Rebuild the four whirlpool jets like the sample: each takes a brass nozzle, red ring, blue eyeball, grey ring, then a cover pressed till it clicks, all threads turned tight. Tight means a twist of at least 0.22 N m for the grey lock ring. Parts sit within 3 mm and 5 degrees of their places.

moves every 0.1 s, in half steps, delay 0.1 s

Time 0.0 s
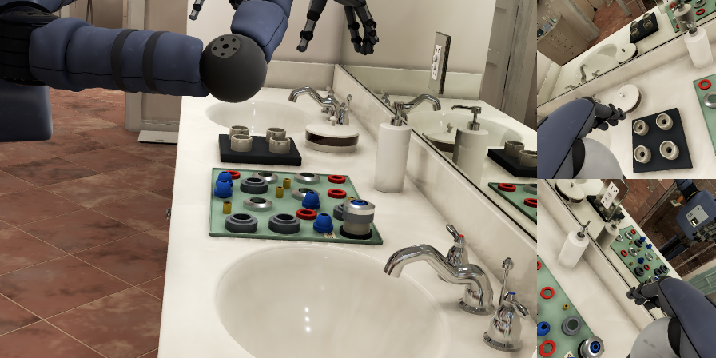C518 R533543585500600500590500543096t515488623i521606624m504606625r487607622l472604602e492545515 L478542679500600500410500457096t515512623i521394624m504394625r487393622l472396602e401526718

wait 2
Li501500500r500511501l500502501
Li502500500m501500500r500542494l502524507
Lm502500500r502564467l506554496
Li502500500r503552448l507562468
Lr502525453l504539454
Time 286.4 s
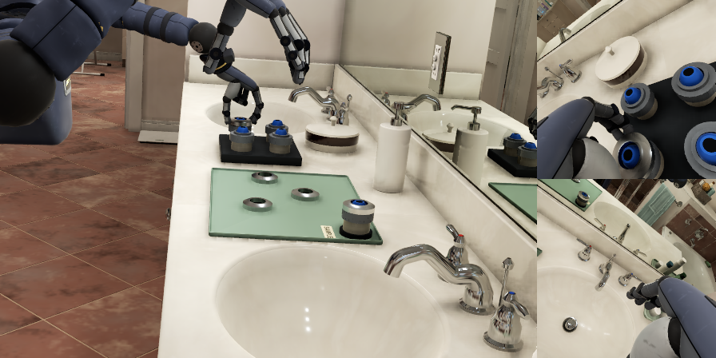C518 R499543505500600500600500498096t515488623i521606624m504606625r487607622l472604602e433544459 L494607714500600500411500454053t515489625i524421626m506421626r490458558l478458552e397546732

L500500500500502500500t500504499i500496499m500496499
L500496500t500503500i500496500m500496500
L501480494500502500500t501500500i500497500r500502503l500502503
L505464480t500498500r501503504l500501503
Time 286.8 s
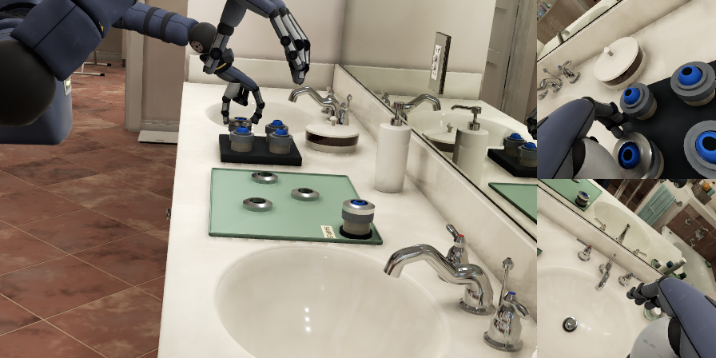C518 R499543505500600500600500498096t515488623i521606624m504606625r487607622l472604602e433545459 L494607714500600500411500455061t515493624i524417625m506417625r490458558l478458552e397546732

L511464451500506500500t500498500r500501506l501502505
L517474422500510500500r500500504l501501504
L525492396500514500500r500499503l501501504
L528512383502514500500r500500502l500500502e585488482
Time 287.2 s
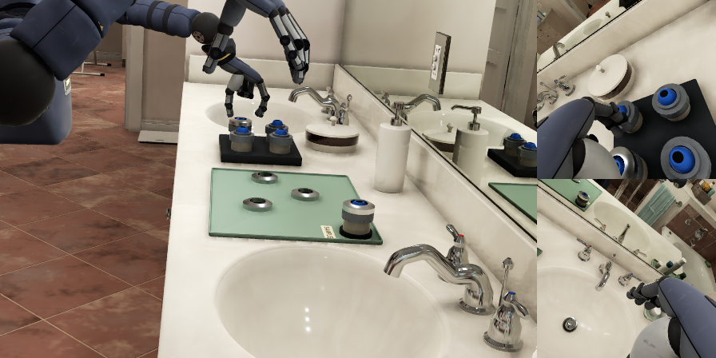C518 R499543505500600500600500498096t515488623i521606624m504606625r487607622l472604602e433544459 L497600702501600500408500460060t515491624i524416625m506416626r490460564l479461558e401545731

L529526377500514500500r500500502e592490476
L529532377500516500500l500500501e595498471
Re498498500 L527538379500516500500e598506461
L527540381500516500500e597510455
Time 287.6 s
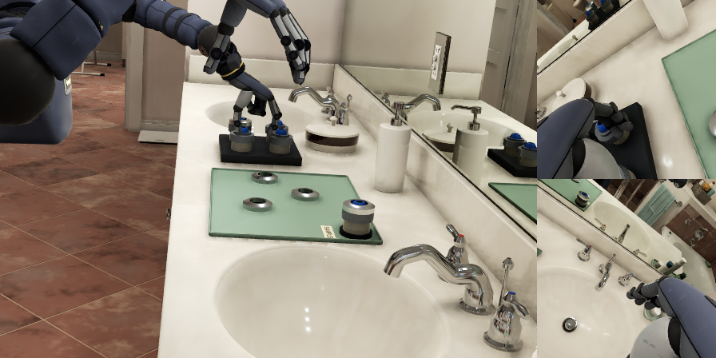C518 R499543505500600500600500498096t515488623i521606624m504606625r487607622l472604602e433544459 L504606676500600500404500471060t515491624i524416625m506416626r490460566l478461559e420543726

L523540390498514500500e585516453
L521536404498512500500e575518452
L516534430500510500500e556518459
L511526453500508500500
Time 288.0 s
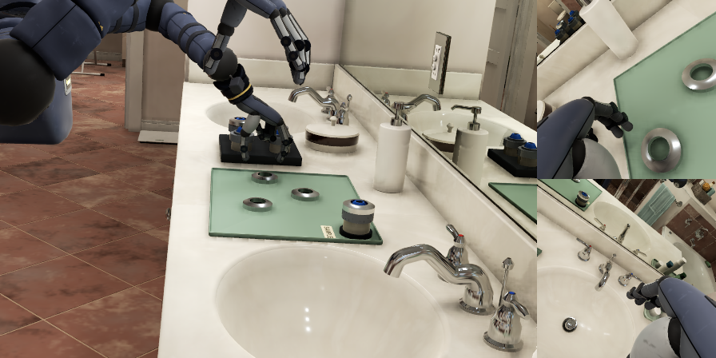C518 R499543505500600500600500498096t515488623i521606624m504606625r487607622l472604602e433544459 L509614653500600500402500481060t515491624i524416625m506416626r490460566l479461560e439546716

L503516476
L501504492
hold
hold
hold
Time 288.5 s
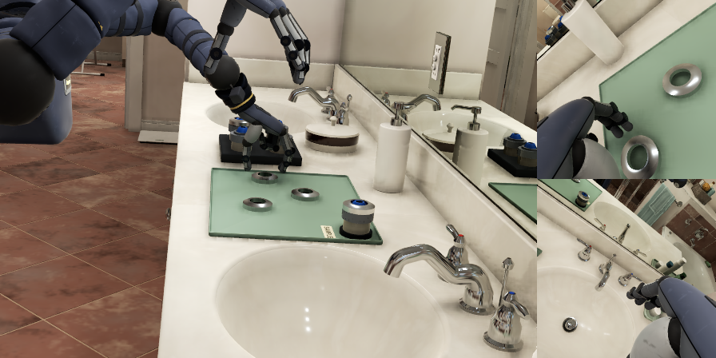C518 R499543505500600500600500498096t515488623i521606624m504606625r487607622l472604602e433544459 L510617649500600500401500483060t515491624i524416625m506416626r490460566l479461560e445548712

hold
L500514502
L500528502
L500528502
L500520500
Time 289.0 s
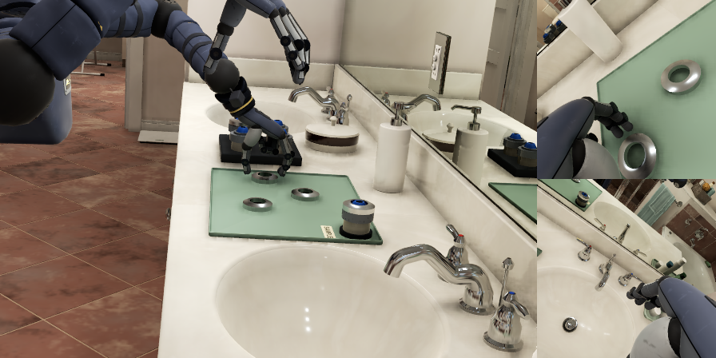C518 R499543505500600500600500498096t515488623i521606624m504606625r487607622l472604602e433544459 L510620649500600500401500483060t515491624i524416625m506416626r490460566l479461560e445550712

hold
hold
hold
hold
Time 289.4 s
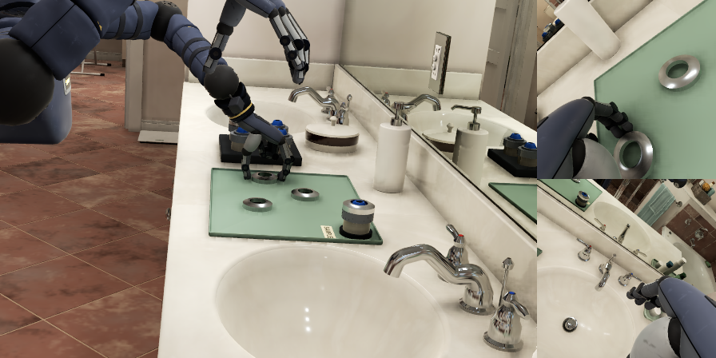C518 R499543505500600500600500498096t515488623i521606624m504606625r487607622l472604602e433544459 L510622649500600500401500483060t515491624i524416625m506416625r490460566l479461560e445551712

Lt500494500i500505500m500505500
hold
Li500505500
Lt500495500i500505500m500505500
Lt500499500i499500500
Lm500505500
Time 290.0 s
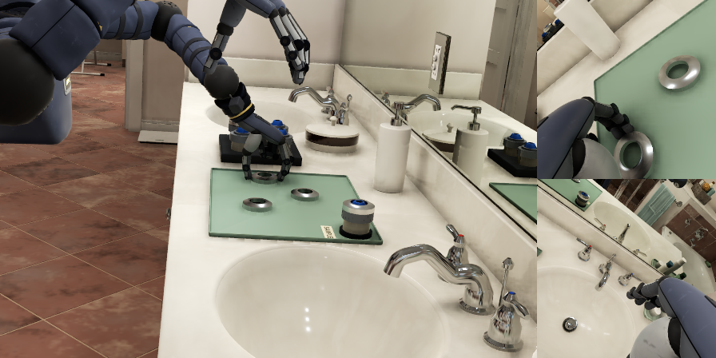C518 R499543505500600500600500498096t515488623i521606624m504606625r487607622l472604602e433544459 L510622649500600500401500483054t515489624i524421625m506419625r490460566l479461560e445551712

Li500499500m500505500
Lt500499500
Lm500505500
hold
Lt500498500m501500500
Lt500493500i499503500m500502500r500499499l500500499
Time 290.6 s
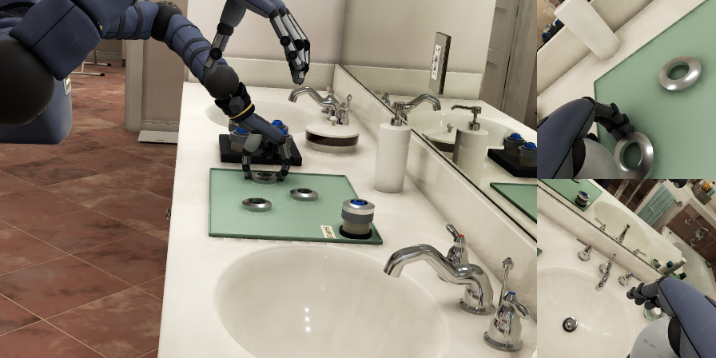C518 R499543505500600500600500498096t515488623i521606624m504606625r487607622l472604602e433544459 L510622649501600500401501483054t515490624i524420625m506421625r490460566l479461560e445551712

Lt500491500i499504500m500503500r500500497l501500497
hold
L500498502m500505499r500500497
L500486502t500492499r500500497l501500497
L501464510500498500500
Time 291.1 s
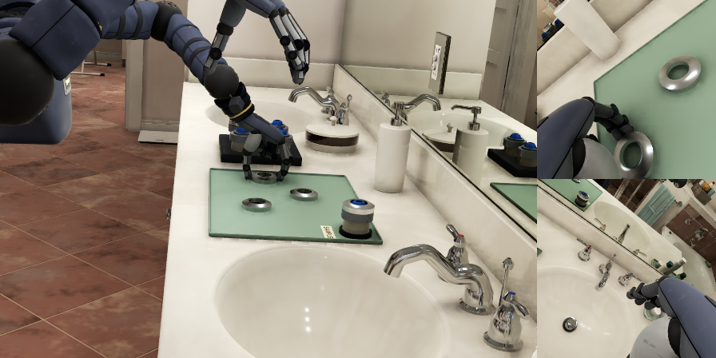C518 R499543505500600500600500498096t515488623i521606624m504606625r487607622l472604602e433544459 L510622649500600500401500483052t515488625i523421626m506421625r490460563l479461557e445551712

Re500502500 L503442525500494500500i500504499r500500497e484466514
L505434549500492500500l500499498e471460522
L508436576500492500500e451466536
L511446598500490500500r500499498e438476542
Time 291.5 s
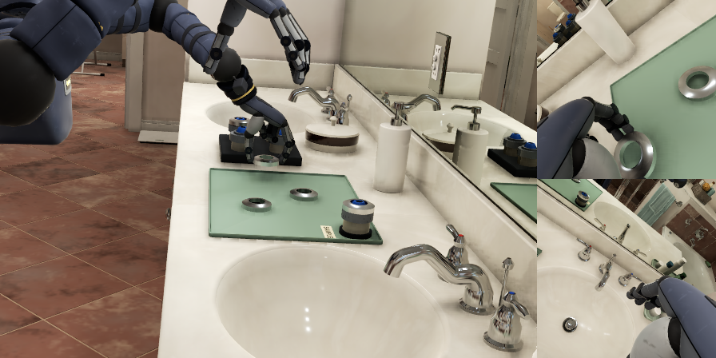C518 R499543505500600500600500498096t515488623i521606624m504606625r487607622l472604602e433544459 L510612654500600500402500479051t515488624i524421625m506422625r490460560l479461554e441545715

L511460611500490500500e438486536
L512472615500490500500l500499499e441494532
Re500498500 L512480615500490500500e444498527
L512486617500488500500r499499499e448498523
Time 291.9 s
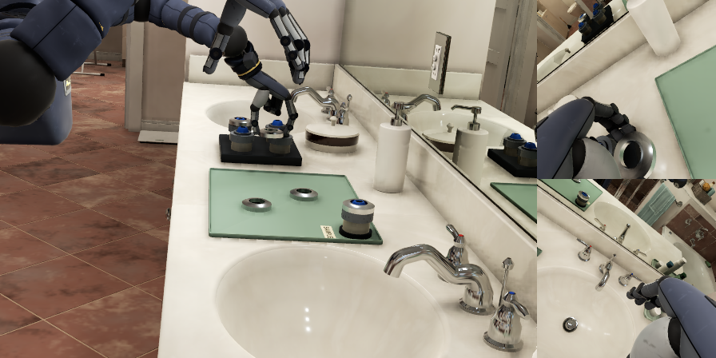C518 R499543505500600500600500498096t515488623i521606624m504606625r487607622l472604602e433544459 L513602677500600500404500473051t515488624i524421625m506422625r490459558l479460553e428542723

L512492617500488500500e459502517
L513494613500490500500
L512500603502492500500
L508506586502492500500
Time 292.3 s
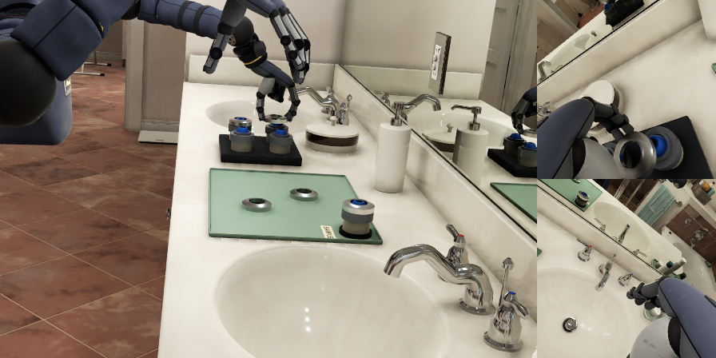C518 R499543505500600500600500498096t515488623i521606624m504606625r487607622l472604602e433544459 L515600702500600499406500465051t515488624i524421625m506422625r490459558l478459552e419542727

L508508562500494498500
L505508539500496498500
hold
L500500502
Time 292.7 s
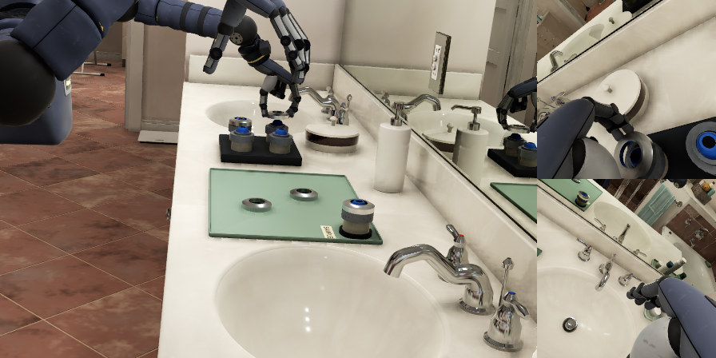C518 R499543505500600500600500498096t515488623i521606624m504606625r487607622l472604602e433544459 L517602716500600500408500461051t515488624i524421625m506422625r490459558l478459552e416544728

hold
hold
hold
L500512500
L502524500
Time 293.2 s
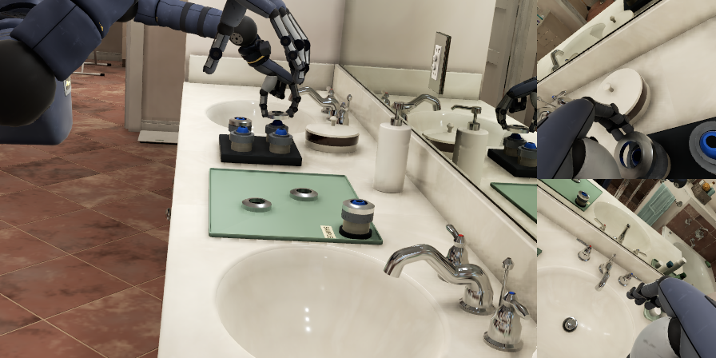C518 R499543505500600500600500498096t515488623i521606624m504606625r487607622l472604602e433544459 L517602717500600500408500461051t515488624i524421625m506422625r490459558l478459552e416544728

L502526500
L500518500
L498512500
L500508500
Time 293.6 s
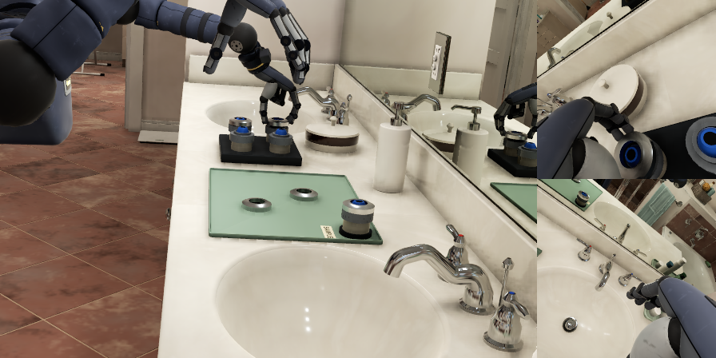C518 R499543505500600500600500498096t515488623i521606624m504606625r487607622l472604602e433544459 L517606717500600500408500461051t515488624i524421625m506422625r490459558l478459552e417545728

hold
L500502500
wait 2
Lt500496500i500502500m500502500
Lt500501500i500501500m500501500
L500502500500502500500t500502500i500498500m500498500
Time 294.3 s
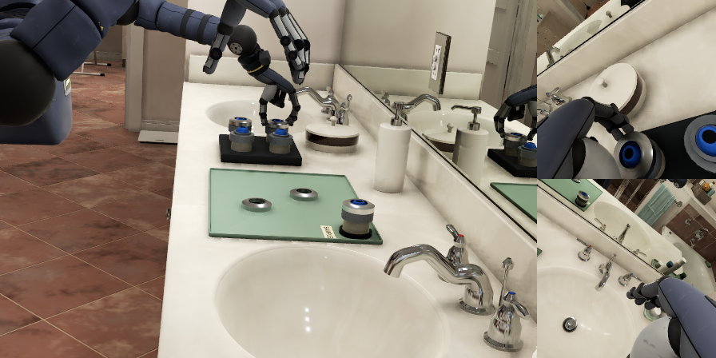C518 R499543505500600500600500498096t515488623i521606624m504606625r487607622l472604602e433544459 L517607717500600500408500461052t515488624i524421625m506422625r490459558l478459552e417546728

Lt500503500i500497500m500497500
L500500500500502500500t500503500i500496500m500496500
L500496498i500496500m500496500
L501484490t500501500r500502503l500500502e502486498
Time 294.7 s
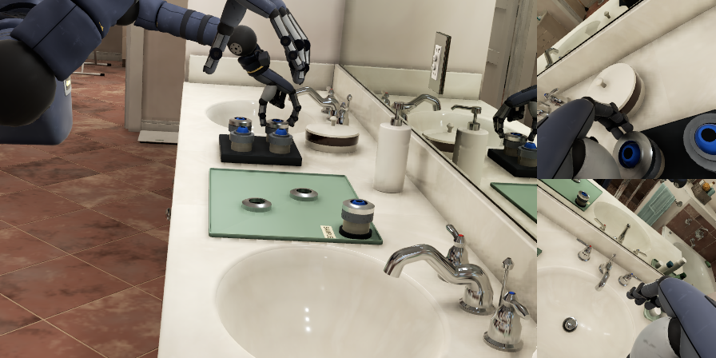C518 R499543505500600500600500498096t515488623i521606624m504606625r487607622l472604602e433544459 L517607717500600500408500462058t515492624i524418625m506418625r490459558l478459552e417546728

L504474474500502500500t500499500m500498500r500501506l500500503
L507474447500506500500l500501504
L509484419500508502500r500500504l500500503
L514494397500510500500l501502503
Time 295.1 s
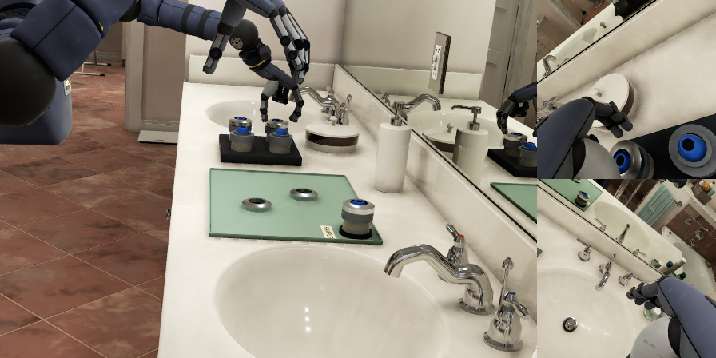C518 R499543505500600500600500498096t515488623i521606624m504606625r487607622l472604602e433545459 L518603709500600500407500464060t515491624i524416625m506416625r490460563l478459556e418543727

L516506383500510500500r500500502l501501503
L517514379500510500500r500500502e558496472
L517518379500512500500e565496465
L517520381500512500500e566502461
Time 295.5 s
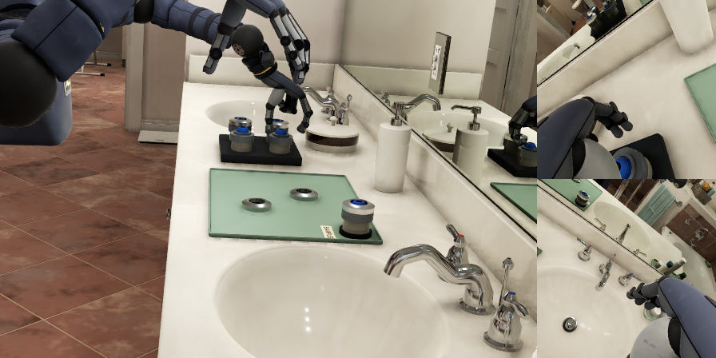C518 R499543505500600500600500498096t515488623i521606624m504606625r487607622l472604602e433545459 L522604684500600500404500472060t515491624i524416625m506416625r490460566l479461559e429543722

L515524381500512500500e569506453
Re498500500 L515526381500512500500e568510449
L517524381500512500500e566512445
L516524383498512500500e565514438
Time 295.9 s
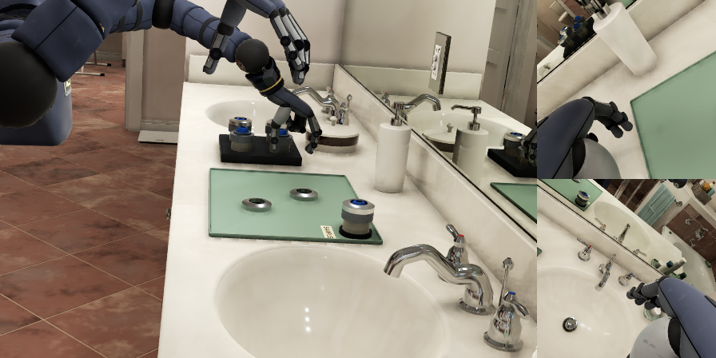C518 R499543505500600500600500498096t515488623i521606624m504606625r487607622l472604602e433545459 L525609658500600500402500481060t515491624i524416625m506416625r490460566l479461559e444544713

L514526385498510500500e564516430
L515522391500510500500e558518431
L513520405500510500500e548516434
L510516427500508500500e533510450
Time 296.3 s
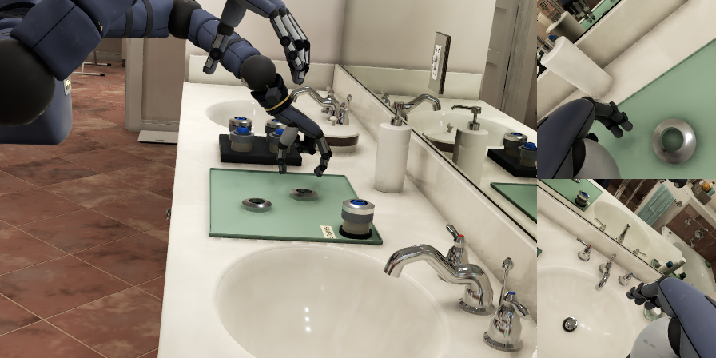C518 R499543505500600500600500498096t515488623i521606624m504606625r487607622l472604602e433544459 L529615634500600500401500488060t515491624i524416625m506416625r490460566l479461559e458547698

L505514448
L502510472500502500500
hold
hold
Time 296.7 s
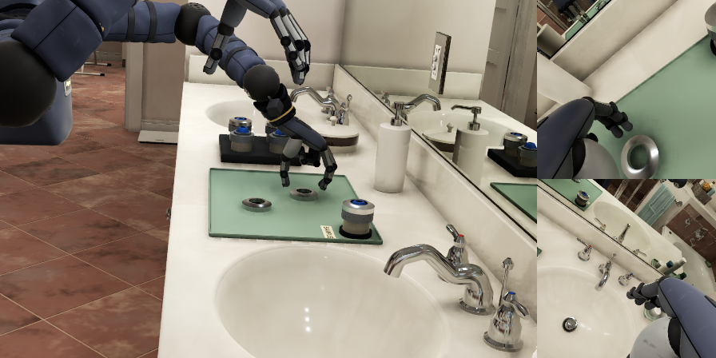C518 R499543505500600500600500498096t515488623i521606624m504606625r487607622l472604602e433545459 L530617624499600500400500491060t515491624i524416625m506416625r490460566l479461559e463549689

hold
hold
hold
L500514500
L500526500
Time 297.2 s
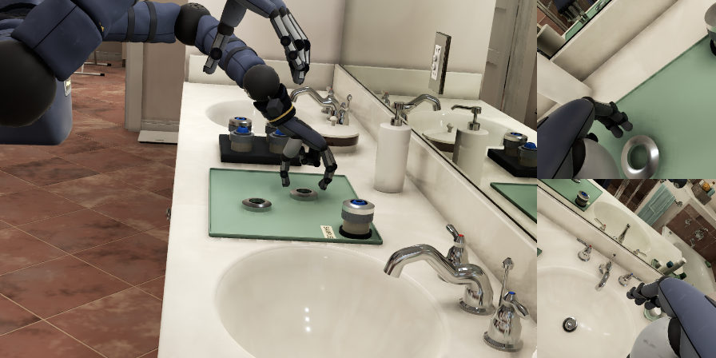C518 R499543505500600500600500498096t515488623i521606624m504606625r487607622l472604602e433545459 L530617624500600500400500491060t515491624i524416625m506416625r490460566l479461559e463549689

L500528500
L500520502
L500510502
hold
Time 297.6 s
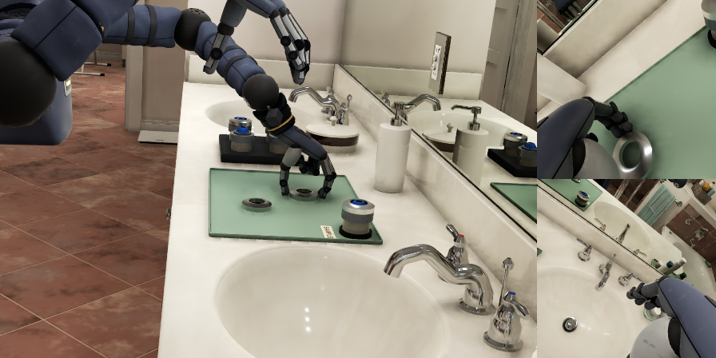C518 R499543505500600500600500498096t515488623i521606624m504606625r487607622l472604602e433545459 L530622624500600500400500492060t515491624i524416625m506416625r490460566l479461559e464552689

hold
hold
Lt500494500i500506500m500504500
hold
hold
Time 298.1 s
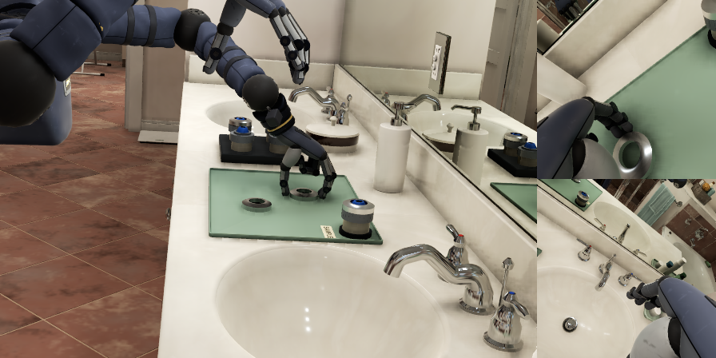C518 R499543505500600500600500498096t515488623i521606624m504606625r487607622l472604602e433545459 L530622624500600500400500492057t515490624i524419625m506417625r490460566l479461559e464553689

Lt500495500i500505500m500505500
Lt501500500i500500501
Lm500504500
L498504500500500500500t500498500i500501500m501500500
Lt500492500i499503500m500501500r500499499l500500499
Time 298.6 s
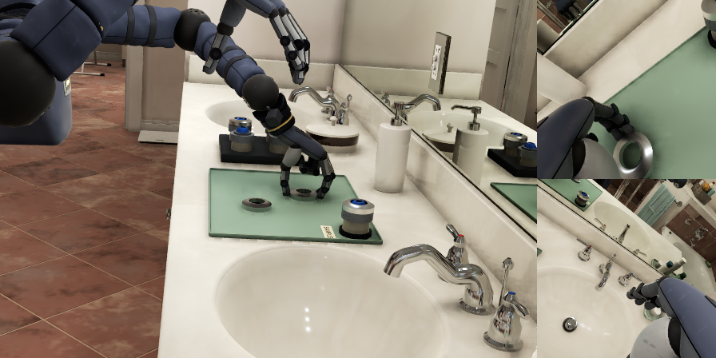C518 R499543505500600500600500498096t515488623i521606624m504606625r487607622l472604602e433545459 L530622624500600500400500491054t515490624i524421626m506421625r490460566l479461559e464552689

Lt500490500r500500497l500500497
Li500504500m500502500
L499498504i500505499m500503499r500500497
L499484506i500506499m500504499r500500497l501499498
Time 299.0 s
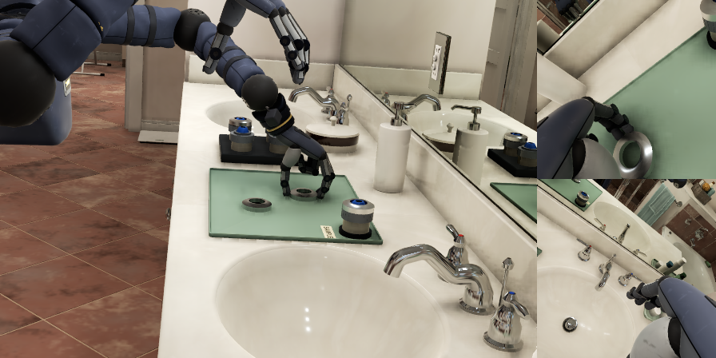C518 R499543505500600500600500498096t515488623i521606624m504606625r487607622l472604602e433545459 L530622624500600500400500492053t515488625i524420626m506420625r490460564l478460557e464553689

L492466517500498500500l501499498
L481450536500496500500r500500497l501499498e481466536
L469446562500494500500l500500498e464462556
L458448587500492500500e445466575
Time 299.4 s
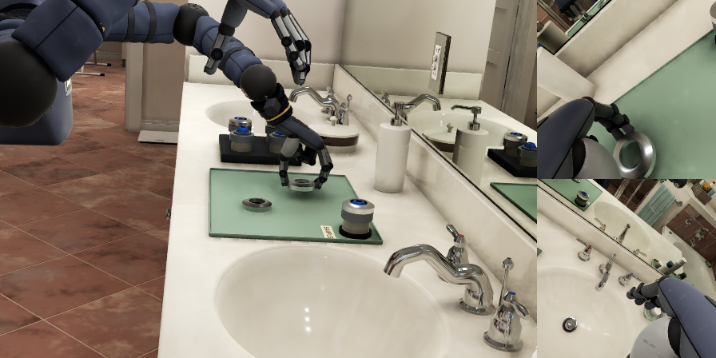C518 R499543505500600500600500498096t515488623i521606624m504606625r487607622l472604602e433544459 L528616628500600500400500490052t515488625i524421625m506421625r490460561l479459555e461549693

L449456602500490500500t500492499r500499498l500499498e432474581
L447464608500490502500e422478580
L444472609500490502500e410484580
L444476609500490500500r500498499e405490572
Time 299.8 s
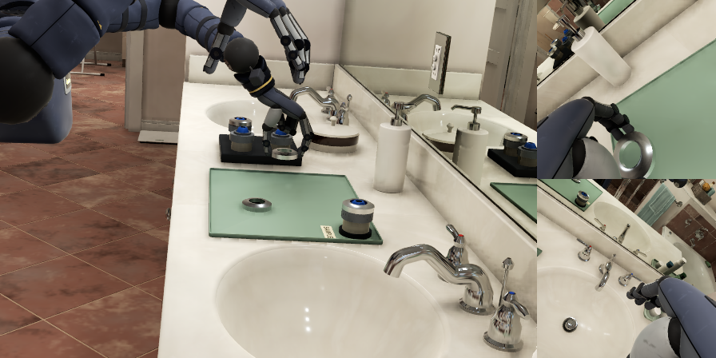C518 R499543505500600500600500498096t515488623i521606624m504606625r487607622l472604602e432544459 L518606649500600500401500483052t515488624i524421625m506421625r490459558l479459552e447542710

L444478609500490500500e398496567
L444484609500490502500e393500560
L447488606500492502500e397504546
L452494596500492500500e407508533
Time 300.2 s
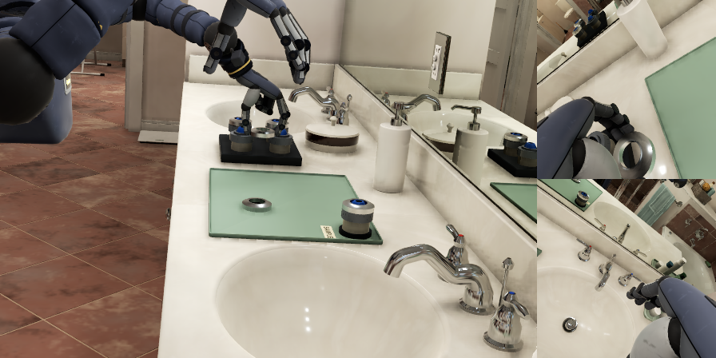C518 R499543505500600500600500498096t515488623i521606624m504606625r487607622l472604602e432544459 L506601672501600500403500476052t515488624i524421625m506421625r490458557l479458552e425541724

L461500579500494500500
L471504561502494502500
L481506538
L492504515
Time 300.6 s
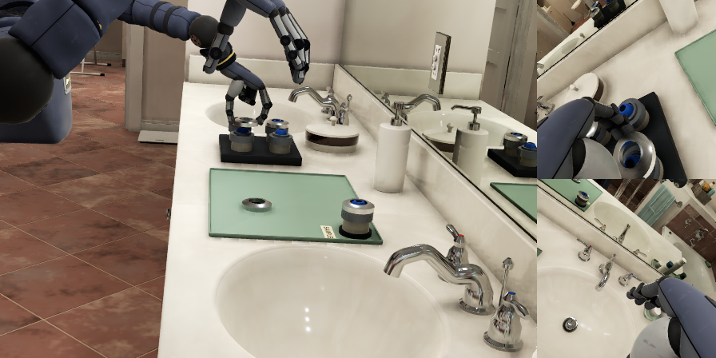C518 R499543505500600500600500498096t515488623i521606624m504606625r487607622l472604602e432544459 L497601690500600500404500471052t515488624i524421625m506421625r490458557l479458552e408543730

L500502502500500500500
hold
hold
hold
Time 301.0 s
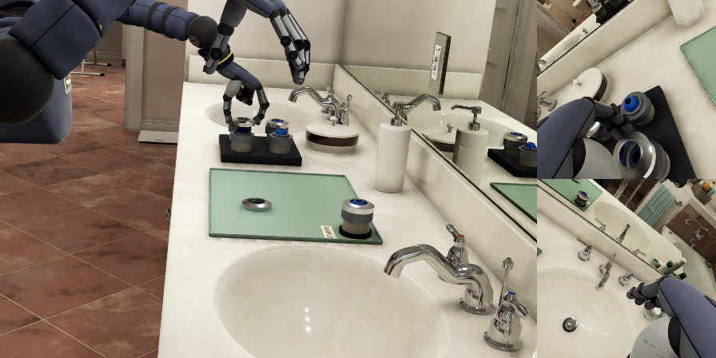C518 R499543505500600500600500498096t515488623i521606624m504606625r487607622l472604602e432544459 L496602692500600500404500471052t515488624i524421625m506421625r490458557l479458552e406544730

L500512500
L500522500
L500524500
L500518500
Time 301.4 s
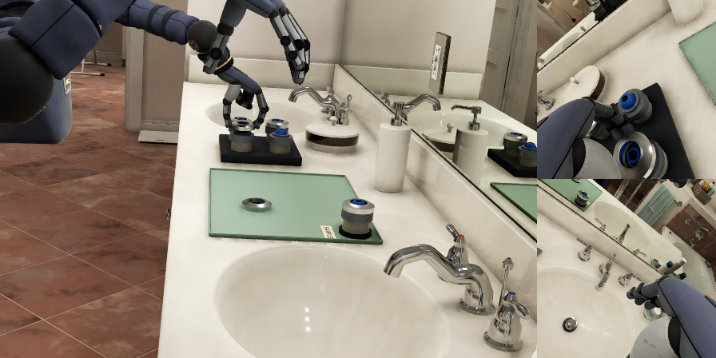C518 R499543505500600500600500498096t515488623i521606624m504606625r487607622l472604602e432544459 L496605692500600500404500471052t515488624i524421625m506421625r490458557l479458552e406545730

L500512500
L500508500
hold
hold
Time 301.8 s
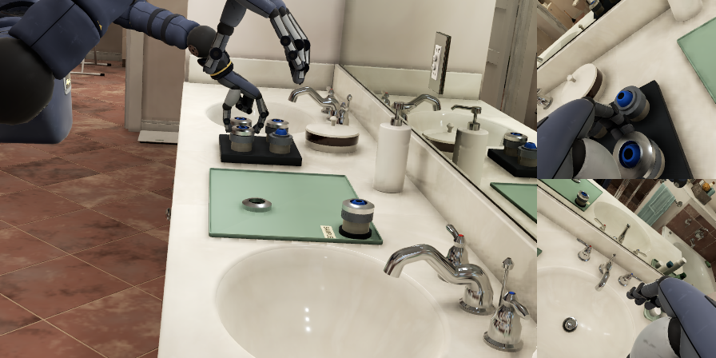C518 R499543505500600500600500498096t515488623i521606624m504606625r487607622l472604602e432544459 L496607692500600500404500471052t514488624i524421625m506421625r490458557l479458552e406545730

Lt500494500i500503500m500502500
Lt500498500i500501500m500501500
L500502500500502500500t500501500i500499500m500499500
Lt500502500i500498500m500498500
Lt500503500i500497500m500496500
L500498500t500503500i500497500
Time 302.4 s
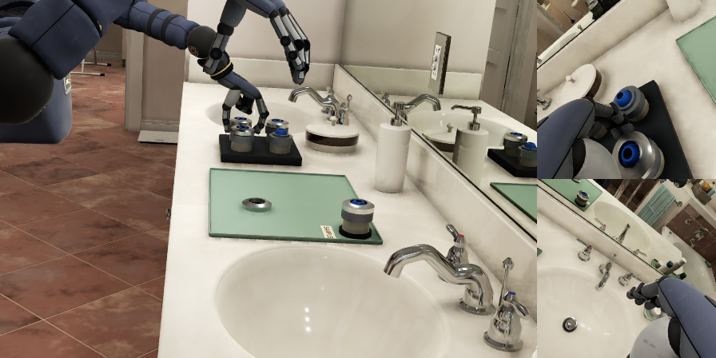C518 R499543505500600500600500498096t515488623i521606624m504606625r487607622l472604602e432544459 L496607692500600500404500471055t514490624i524420625m506419625r490458557l479458552e406545730

L501486490500502500500t500502500i500497500r500501501l500501501
L502476474t501500500r500500503l500502504
L505482448500506500500m500499500r500500504l500501503
L509494422500508500500r500501503l500501503e552488487
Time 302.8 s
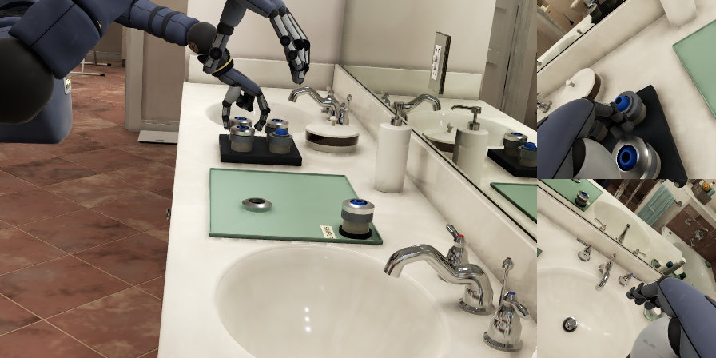C518 R499543505500600500600500498096t515488623i521606624m504606625r487607622l472604602e432544459 L496604688500600500404500473060t515492624i524417625m506417625r490458559l478460554e407545730

L512504401500510500500r500501502l500500503e574488478
L513508389500512500500r500500502e587494468
L512514385500512500500r500500502e595498459
L512516385500512500500l500500502e593502454
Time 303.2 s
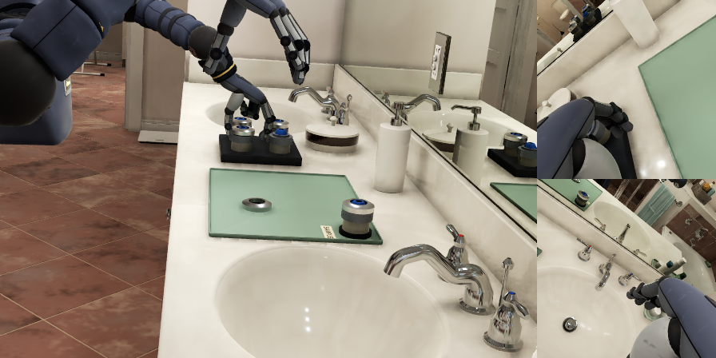C518 R499543505500600500600500498096t515488623i521606624m504606625r487607622l472604602e433545459 L499605666500600500402500481060t515491624i524416625m506416625r490459562l478460558e422543726

L510516384500512500500r500500502e595506443
L512518385500512500500e591506438
Re500498500 L512518385498512500500r500500502l501501501e586510431
L512518385498512500500r500501501e581512422
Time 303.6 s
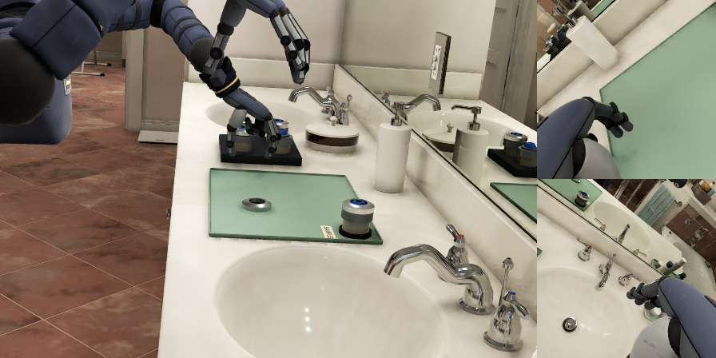C518 R499543505500600500600500498096t515488623i521606624m504606625r487607622l472604602e433544459 L502609641500600500401500489060t515491624i524416625m506416625r490459565l478460559e443544714

L510520386500512500500e576518416
L511518389500512498500r500501501e568518415
L510520396500510500500e555520421
L511518409500510500500e545516425
